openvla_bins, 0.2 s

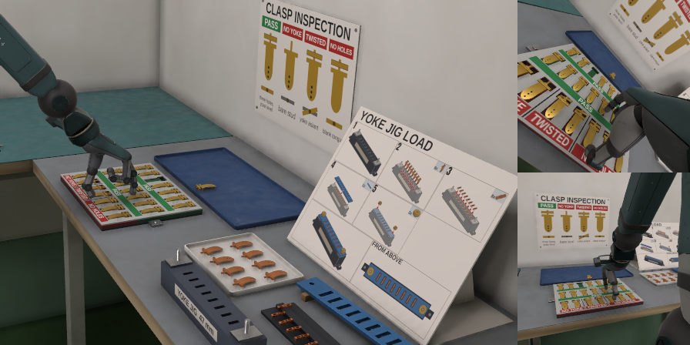R -312 41 1643, -6 96 28, 89 -8 45, 48, tips 15 6 121, 15 95 124, 6 44 69. Base. Camera 672, 6 -93 -35

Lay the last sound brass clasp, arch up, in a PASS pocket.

152 116 148 128 122 133 149 131 128 127 128 128 128 128 128 129 128 128 128
